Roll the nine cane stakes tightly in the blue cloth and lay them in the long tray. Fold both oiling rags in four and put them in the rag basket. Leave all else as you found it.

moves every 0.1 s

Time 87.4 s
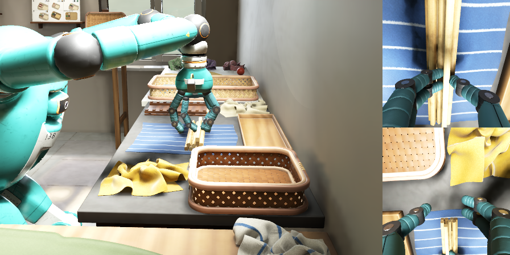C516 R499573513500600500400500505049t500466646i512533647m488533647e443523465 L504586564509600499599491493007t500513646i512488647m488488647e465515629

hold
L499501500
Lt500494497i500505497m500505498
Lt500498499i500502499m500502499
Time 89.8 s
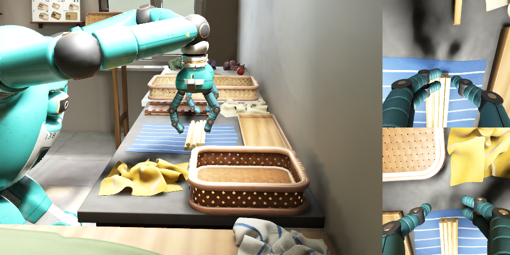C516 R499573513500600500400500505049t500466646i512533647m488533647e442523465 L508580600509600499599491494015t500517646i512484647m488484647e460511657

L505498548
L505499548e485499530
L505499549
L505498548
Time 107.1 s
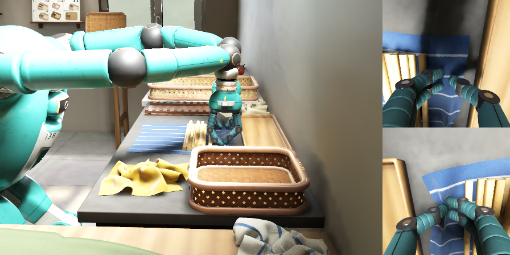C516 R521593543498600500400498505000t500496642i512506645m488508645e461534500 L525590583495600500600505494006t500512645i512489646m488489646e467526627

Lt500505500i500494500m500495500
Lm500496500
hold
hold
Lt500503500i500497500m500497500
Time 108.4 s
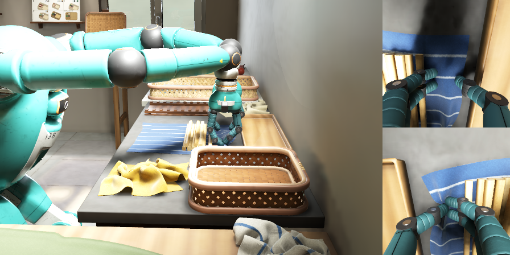C516 R521593543498600500400498505000t500496642i512506645m488508645e461534500 L525591583495600500600504494027t500522645i512478646m488478647e468527626

hold
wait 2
L500504500501500503500t500502501
L500503500501500504500
L500502500500500505500
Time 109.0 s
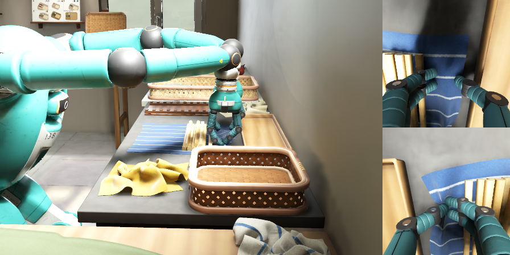C516 R521593543498600500400498505000t500495642i512506645m488508645e461534500 L525591583494600501600506494026t500522645i512478646m488478647e467528624

L500502500500500505500t500501501
Lt500497499i500503499m500503499
Lt500498500i500503500m500502500
L498503500t500496499i500503499m500503499
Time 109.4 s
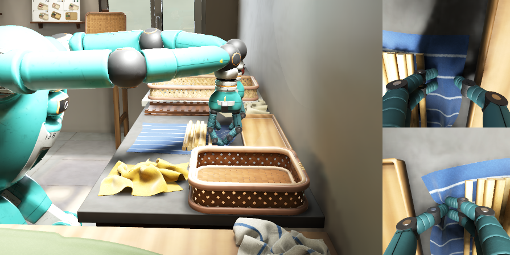C516 R521593543498600500400498505000t500496642i512506645m488508645e461534500 L526591583490599500599510494023t500520645i512480646m488480646e467530620

Lt500499501i500502501m500502501
L498502500t500499500i500501500m500502500
L498502500t500494499i500505499m500505499
Lt500500501i500501500m500501500
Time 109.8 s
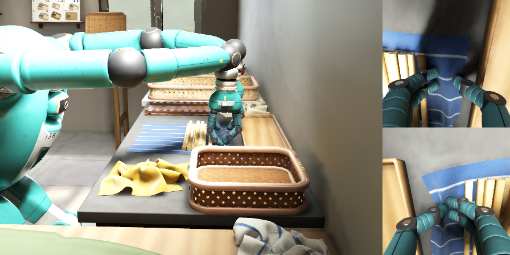C516 R521593543498600500400498505000t500496642i512506645m488508645e461534500 L525591583489599501599511494018t500518644i512482646m488482646e467530621

L498502501t500496499i500504499m500504499
Lt500501502i500501501m500501501
Lt500498500i500502500m500502500
Lt500492497i500506498m500506498
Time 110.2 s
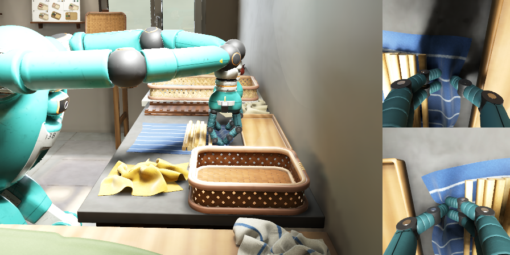C516 R521593543498600500400498505000t500496642i512506645m488508645e461534500 L524591583489599501599511494013t500515644i512484646m488485646e467529622

Rm500490496 L499502500t500500501i500501500m500501500
Lt500497499i500503499m500503499
Lt500496499i500504499m500504499
Lt500506502i500498501m500498501
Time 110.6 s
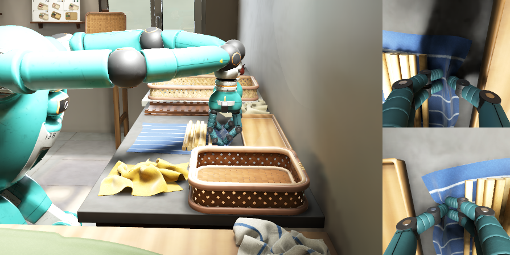C516 R521593543498600500400498505000t500495642i512506645m488508645e461534500 L524591583489599501599511494005t500510643i512488645m488488645e467529622

Lt500508503
Lt500506503i500497502m500497502
Lt500504503
L500502500t500501501i500502500m500502500
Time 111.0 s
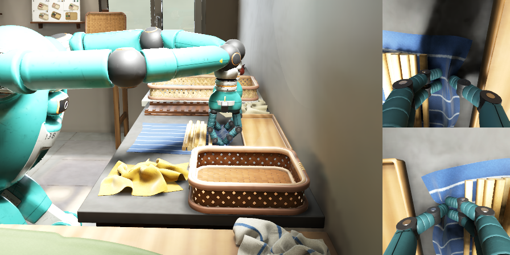C516 R521593543498600500400498505000t500495642i512506645m488508645e461534500 L524591583489599501599511494010t500513645i512486647m488486647e467529622

L499502500t500499500i500503499m500503499
Lt500501501i500501500m500501500
Li500501500
hold
Lt500500501m500501499
L499502500t500495498i500504498m500505498
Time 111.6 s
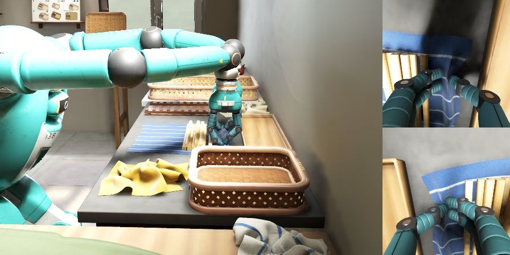C516 R521593543498600500400498505000t500495642i512506645m488508645e461534500 L524591583489599501599511494007t500512645i512488646m488488647e467529623

Lt500499500i500501500m500502500
L499502500t500494498i500505499m500505499
Lt500490496i500509497m500508497
Lt500501501i500501500m500501500
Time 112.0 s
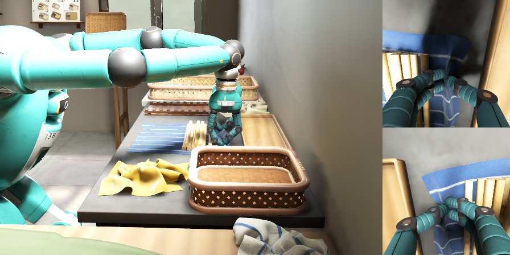C516 R521593543498600500400498505000t500495642i512506645m488508645e461534500 L523591583489599501599511494000t500506643i512492645m488493645e468529623

Lt500498499i500503499m500503499
L499500501t500492496i500507497m500507497
Lt500488494i500511495m500510495
L500501500m500510496
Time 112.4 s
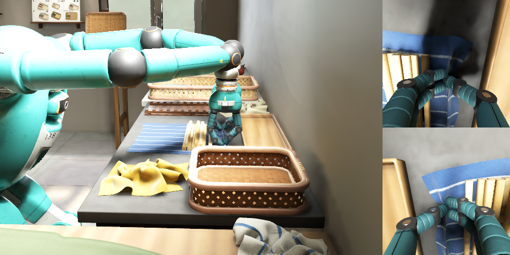C516 R521593543498600500400498505000t500495642i512506645m488508645e461534500 L523591583489599501599511494000t500506643i512492645m488493645e468529624

hold
Li500510496
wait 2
R500499500 L499499500
R499497500 L499497500500500498500
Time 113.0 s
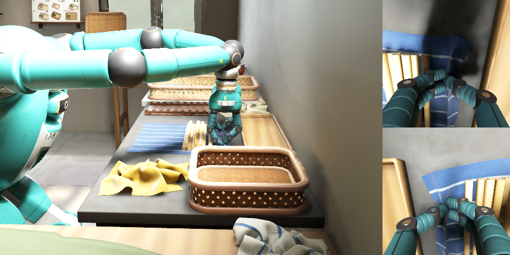C516 R521593543497600500400497505000t500495642i512506645m488508645e461534501 L523591583489599501599511494000t500506643i512493645m488494645e468529624

R498495500 L499495501500500496500
R498494500500500501500 L497494501500500496500
R497493500 L497494500500500496500
R496493500500500500500 L496494500500500496500
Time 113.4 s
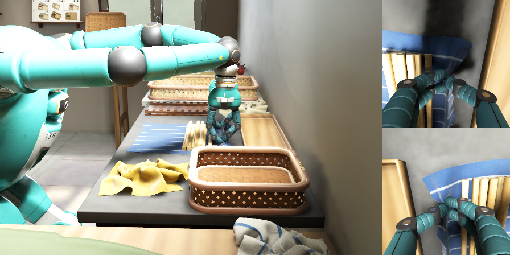C516 R520590544497600500400497505000t500495642i512506645m488508645e461533500 L522589583495600501600505494000t500506643i512493645m488494645e467525629

R495493500500500499500 L495493500499500497500
R494493500500500498500 L494492501499500498500
R494493500 L494493500500500498500e497490509
R494493500500500498500 L494493500500500498500e497488507
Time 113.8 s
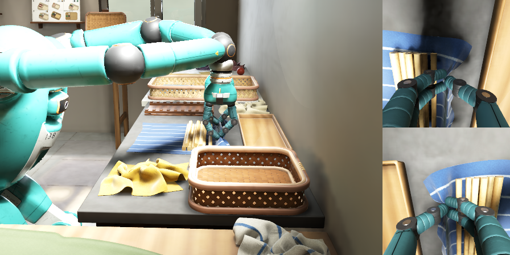C516 R517587544499600500400499505000t500495642i512506645m488508645e460531497 L520586583499600500600501494000t500506643i512493645m488494645e467521634

R494493500500500498500 L493493500500500498500
R493494500500500498500 L493494501500500498500
R493494500500500497500 L494494501500500498500
R493495500500500497500 L493495501500500498500
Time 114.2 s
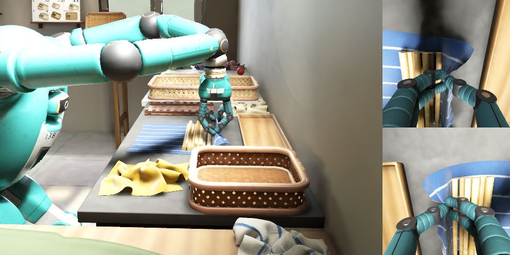C516 R514584544503600500400503505000t500495642i512506645m488508645e458529492 L517583584503600500600497494000t500506643i512493645m488494645e465517638

R493496500500500498500 L493496500500500497500
R493496500500500498500 L493495500500500497500
R494495500500500498500i500491496 L494495500500500498500
R495495500500500498500 L495495500500500498500
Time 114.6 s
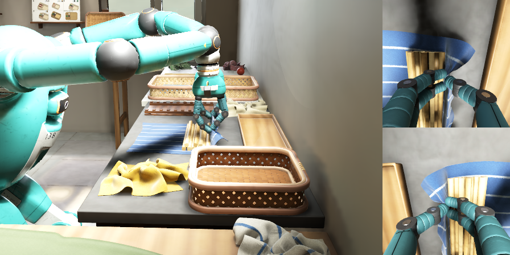C516 R511582544506600500400506505000t500495642i512506645m488508645e457528489 L514581584507600500600493494000t500506643i512493645m488494645e464514641

R496496500500500498500 L496496501
R497497500 L496496501499500499500
R497496500500500499500 L496496500499500499500
R496496500500500499500e499494498 L497496500500500498500
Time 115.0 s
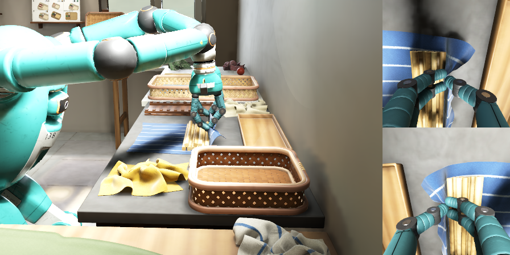C516 R510581544509600500401509505000t500495642i512506645m488508645e456527487 L512579584509600499599491494000t500506643i512493645m488494645e463512644

R497497500500500499500 L497497500
R498498500500500499500 L498498500
hold
hold
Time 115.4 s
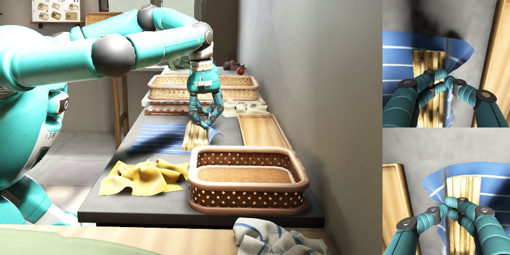C516 R509579544510599500401510505000t500495642i512506645m488508645e456526486 L511578584510599499599490494000t500506643i512493645m488494645e463511644

hold
hold
R498500500500500499500 L498499500500500499500
R496499500500500497500 L496498500500500497500
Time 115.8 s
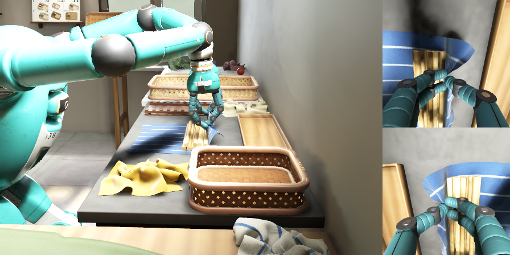C516 R509579544511599500401511505000t500495642i512506645m488508645e456525486 L511578584511599499599489494000t500506643i512493645m488494645e463511645

R494498500499500496500 L495497501500500496500
R493497500499500495500 L493497501500500495500
R492497500500500495500 L493497501500500495500
R492497500500500495500 L492497500499500495500
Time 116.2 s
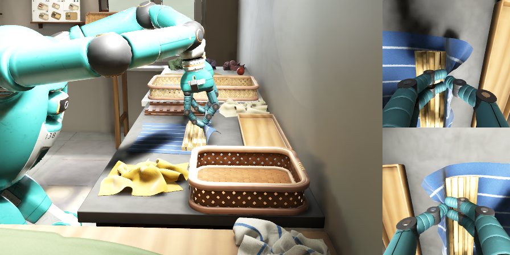C516 R506578544518598499402518505000t500495642i512506645m488508645e454524483 L509577584518598499598482494000t500506643i512493645m488494645e461508648

R492499501500500495500 L492498500499500495500
R492499501500500495500t500511495 L491499501500500495500
R491500500500500496500 L491500501500500495500
R491500500500500496500 L491500500500500496500
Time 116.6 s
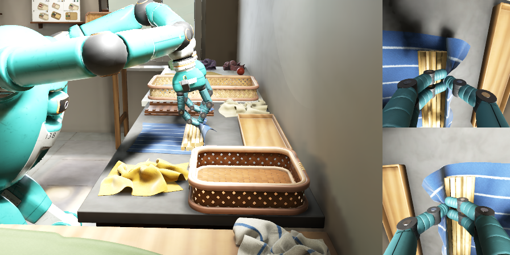C516 R502578545525597499403525505000t500496643i512506645m488508645e452524479 L505577584526597499597474495000t500506643i512493645m488494645e460506651

R491500500500500496500m500489496 L491500500500500496500
R491500500500500495500 L490500500500500496500
R491501500499500495500m500489495 L490500501500500495500
R491501500499501495500t500511494i500490496m500489495 L491501501499500495500
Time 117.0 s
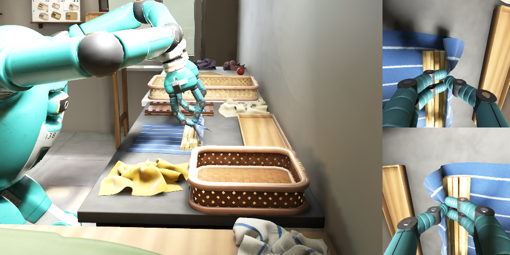C516 R498578545532595499405532505000t500496643i512506645m488508646e451523477 L501577584532595498595468495000t500506643i512493645m488494645e458504653

R491502500500500496500 L491502500499500496500
R492503500500500496500 L491503500500500496500
R492504500500500495500 L492503501500500495500
R491504501500500495500 L492504501500500495500
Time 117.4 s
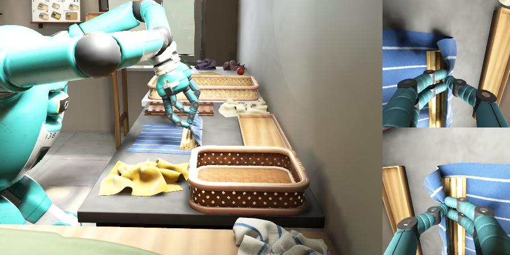C516 R495579545539592498408539505000t500496643i512506645m488508646e450524475 L497578585539592498592461495000t500506643i512493645m488494645e457503655

R491503501500500495500e498497497 L492504500500500495500e498496499
R492503500499500495500 L492504500500500495500e498495499
R492503500499500495500 L491503500500500495500
R492504501500500495500 L491503501500500496500
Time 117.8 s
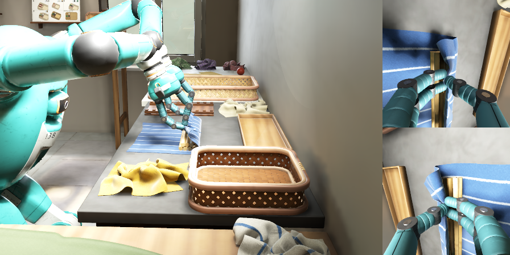C516 R491580545546589497411546505000t500496643i512506645m488508646e449523474 L494579585546589497589454495000t500506643i512493645m488494645e456502655

R493504500500500496500 L493503501500500496500
R495502500500500498500 L495502500500500497500
R498501500500500499500
hold
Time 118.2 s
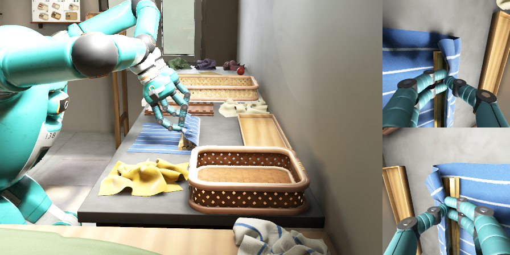C516 R489581545550587498413550505000t500496643i512506645m488508646e449524473 L492580585550587497587450495000t500506643i512493645m488494645e456502655

hold
hold
hold
hold
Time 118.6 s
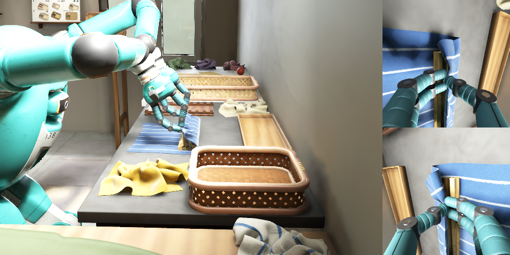C516 R489581545550587498413550505000t500496643i512506645m488508646e449524473 L492580585550587497587450495000t500506643i512493645m488494645e456502655

hold
hold
hold
R498501500 L498502500
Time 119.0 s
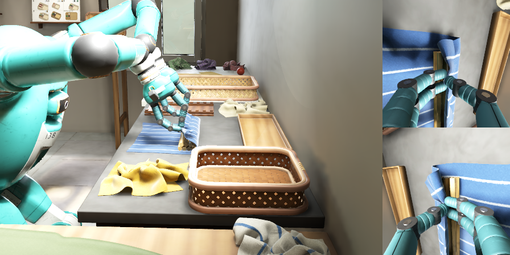C516 R489581545550587498413550505000t500496643i512506645m488508646e449524473 L492580585550587497587450495000t500506643i512493645m488494645e456502655

R497503500 L496503501
R495504500 L495504501
R493504500 L494504500
R493505500 L492505500
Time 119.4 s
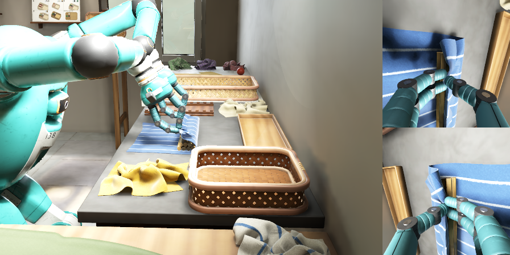C516 R487583545550587498413550505000t500496643i512506645m488508646e449524473 L490582585550587497587450495000t500506643i512493645m488494645e457502655

R493505500 L492505501
R494506500 L494506501
R495506500500500501500 L495506500500500501500
R496507500 L496506500
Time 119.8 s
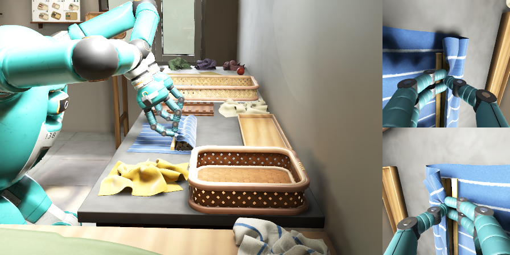C516 R484585545549587498413549505000t500496643i512506645m488508646e449526473 L487584585549587498587451495000t500506643i512493645m488494645e457503655

R496507500500500501500 L496507500500500501500
R496507500500500502500 L496507500500500502500
R497506500 L497507500
R497505500 L498505500500500501500
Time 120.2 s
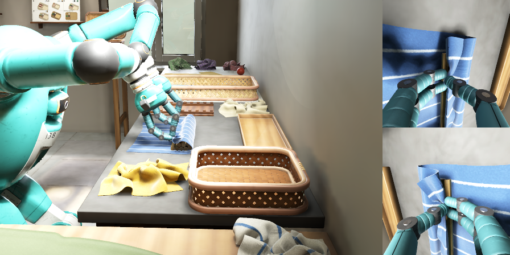C516 R483588545547588498412547505000t500496643i512506645m488508646e449527473 L485587585548588498588452495000t500506643i512493645m488494645e458505654

R498504500500500501500t500512494 L498504501
R499502500
hold
L500500500
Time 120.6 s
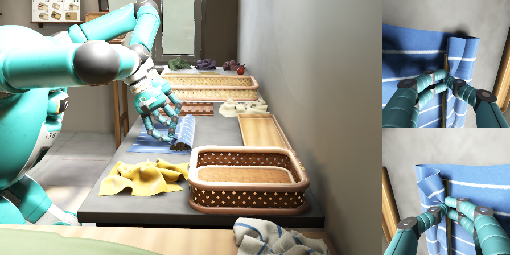C516 R482589546547588498412547505000t500496643i512506645m488508646e449528473 L485588585547588498588453495000t500506643i512493645m488494645e458505654

Rm500488495 Le499497499
hold
hold
hold
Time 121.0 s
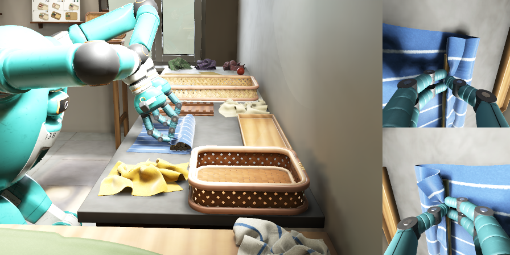C516 R482589546547588498412547505000t500496643i512506645m488508646e449528473 L485588585547588498588453495000t500506643i512493645m488494645e458505654

hold
L499499500
R499499500t500507496i500494497m500492496 Lt500493496i500507497m500506497
Rt500498500i500501500m500499499 L499498500t500502500i500499500m500498500
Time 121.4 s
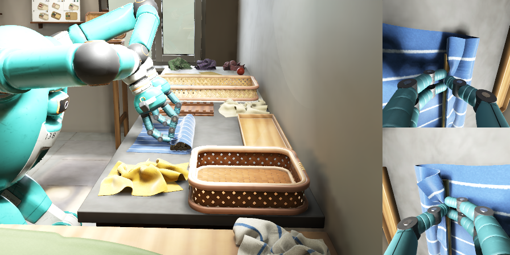C516 R482589546547588498412547505000t500496643i512506645m488508646e449528473 L484588585547588498588453495000t500506643i512493645m488494645e458505654

R499498500t500490502i500507501m500506500 Lt500508502i500494501m500493501
R498498500t500490503 L499499500t500510503i500493502m500492502
R497498500t500488502i500510501m500509501 L497498500500500501500t500511502i500491501m500490501
R497497501500500501500t500494501i500506501m500505501 L496496500500500502500t500506501i500495501m500494501
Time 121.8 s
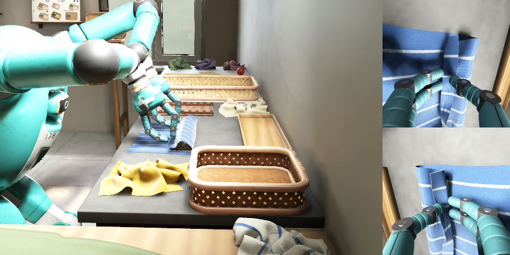C516 R481588546547588498412547505007t500487645i512511646m488512646e449527473 L484587585547588498588453495008t500514645i512488647m488488646e458504654

R495496501500500502500t500494500i500507500m500506500 L495496500500500502500t500505500i500494500m500494500
R494495501500500503500i500504500m500504500 L494496500500500503500t500503500
R493495500500500503500t500495500i500505500m500506500 L494495500500500503500t500505500i500495500m500495500
R494496500500500503500i500504500 L494495501500500503500i500496500
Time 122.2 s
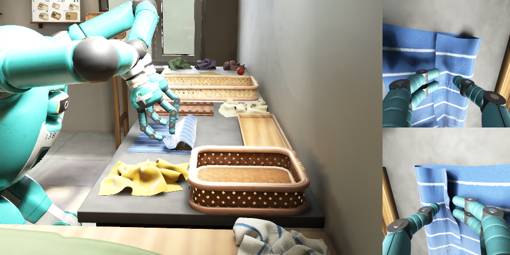C516 R478586546543590498410543505022t500480645i512519647m488519646e449526473 L481585585543590498590457495022t500520645i512481647m488481646e457503655

R495496500500500504500t500495500i500505500m500505500 L495495500500500503500t500505500i500495500m500495500
R497494500500500505500i500504500 L497494500500500504500
R499494500500500505500t500495500i500505500m500505500 L500494500500500505500t500505500i500495500m500495500
R501494500501500505500 L501495500500500506500
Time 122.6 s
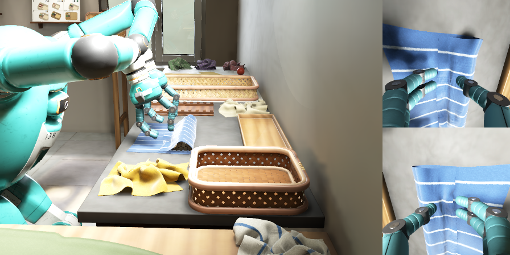C516 R477584546537593498407537505032t500475645i512524647m488524647e449524473 L479583586538593498592462495032t500525645i512476647m488476647e456502656

R502494500501500505500t500495500i500506500m500506500 L502495500501500506500t500505500i500494500m500495500
R502494500500500506500i500504500m500504500 L502494500501500505500i500496500
R502494500500500506500t500494500i500506500m500505500 L501493500500500505500t500505500i500494500m500494500
R501494500500500505500t500496500i500503500 L501494500500500505500i500497500m500496500e498496501
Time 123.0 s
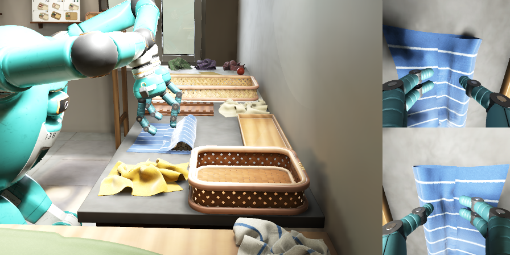C516 R477582546529596499405529505043t500470646i512529647m488529647e449523473 L480580586530595498595470494042t500530646i512471647m488471647e456502657

R501494500500500505500t500495500i500505500m500505500 L502494500500500506500t500505500i500495500m500494500
R501494500500500505500 L502494500500500505500m500496500
R501496500500500504500t500496500i500504500m500504500 L501496500500500504500t500504500i500496500m500496500
R501497500500500503500i500503500m500503500 L501497500500500503500
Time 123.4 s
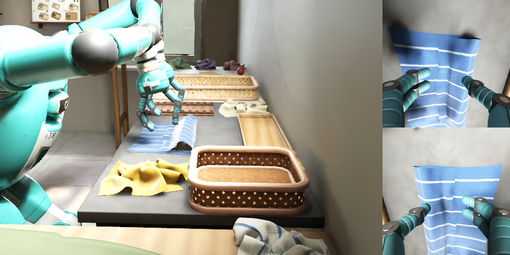C516 R478579546522597499403522505052t500465645i512534647m488534647e449522474 L480578586522597499597478494052t500535645i512466647m488466647e455501657

R501498500
hold
hold
R503500500501500502500t500498500i500502500m500502500 L503500500500500502500t500502500i500498500m500498500
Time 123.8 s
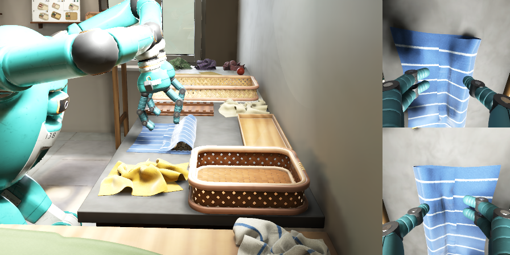C516 R478579546521598499402521505055t500463645i512536647m488536647e449522474 L480578586521598499598479494055t500537645i512465647m488465647e455501657

R507501501501500504500t500496500i500504500m500504500 L507501499500500504500t500504500i500496500m500496500
R512502501500500505500 L512502498501500505500
R514502501500500506500t500496500i500504500m500504500 L515502498501500506500t500503500i500496500m500496500
R515501501500500507500t500497500i500503500m500503500e505499510 L516501498500500507500t500503500i500497500m500497500
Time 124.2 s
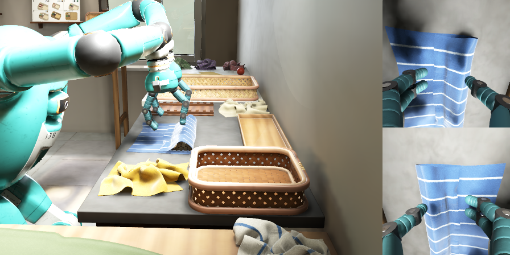C516 R482579546514599500401514505062t500460645i512539647m488539647e450523476 L485578585514599500599486494062t500540645i512461647m488461647e457503655

R515501501500500507500t500496500i500504500m500504500 L515501498500500507500t500504500i500496500m500496500
R515502501500500506500 L515503499501500506500i500496500
R513504501501500506500t500496500i500504500m500504500 L513504498500500505500t500504500i500496500m500496500
R510506501501500505500 L510506499500500504500
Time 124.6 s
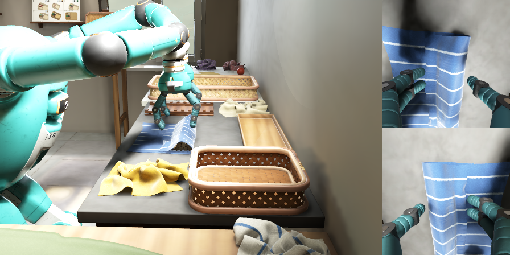C516 R488580547503600500400503505070t500456645i512543647m488543647e453524480 L491579584504600500600496494069t500544645i512457647m488457647e460507651

R508508500500500503500t500497500i500503500m500503500 L507508499500500503500t500503500i500497500m500497500
R506509500500500502500 L505509500500500503500
R505509499500500502500 L505509500500500503500
R503509499 L504509500
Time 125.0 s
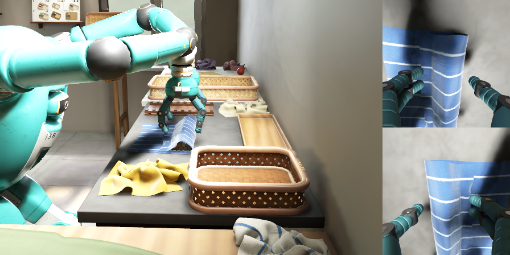C516 R491584547499600500400499505075t500453645i512545647m488545647e454527482 L494583584499600500600501494074t500546645i512455647m488455647e462511649

R501509500500500501500 L501510500
R500510501 L500510500
R500510500 L500509500
R500508500 L500508500e501500497
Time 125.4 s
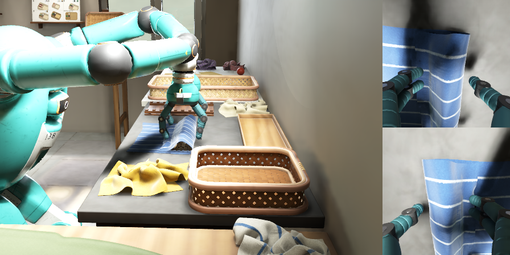C516 R491588547498600500400498505075t500453645i512545647m488545647e455529482 L494587584498600500600502494075t500547645i512455647m488455647e463513649

R501506500 L500507500
R500505500 L500505500
R500504500 L500504500
R500503500 L500503500
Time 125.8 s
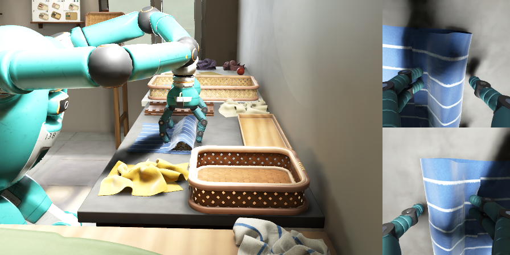C516 R492591547498600501400498505075t500453645i512545647m488545647e455530482 L494590584498600500600502494075t500547645i512455647m488455647e463513648

R500502500 L500502500
hold
hold
R500501500t500501500i500499500m500499500 L500501500i500501500
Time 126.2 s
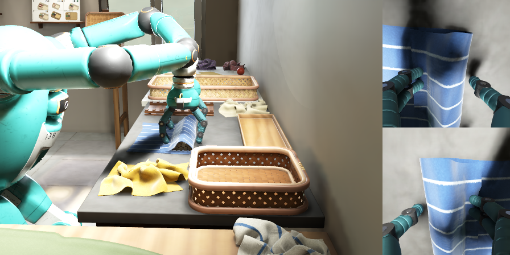C516 R492591547498600501400498505075t500453645i512545647m488545647e455531482 L494590584498600500600502494075t500547645i512455647m488455647e463513648

R500501500500500499500 L499502500t500499500i500500499
R499501500t500505500i500497500m500497500 Lt500495500i500503500m500503500
R499501500t500503500i500497500m500497500 L500501500500500499500t500497500
R500501500t500503500i500497500m500497500 L500501500t500497500i500503500m500503500
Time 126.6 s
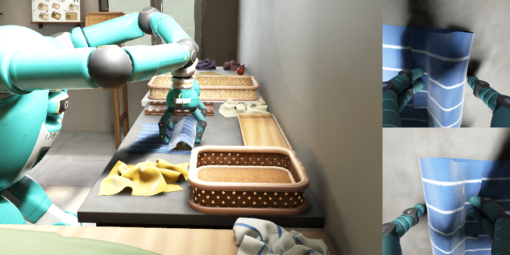C516 R491592547499600500400499505070t500456645i512543647m488543647e455531482 L494591584499600500600501494070t500544645i512456647m488456647e463514648

R500501500500500499500t500508500i500493500m500493500 Lt500492500i500507500m500507500
R500500500t500502500i500498500m500498500 Lt500498500i500502500m500502500
Rt500507500i500494500m500494500 Lt500493500i500506500m500506500
R501500500t500499500i500499500m500499500 L501500500500500499500t500498500i500502500m500502500
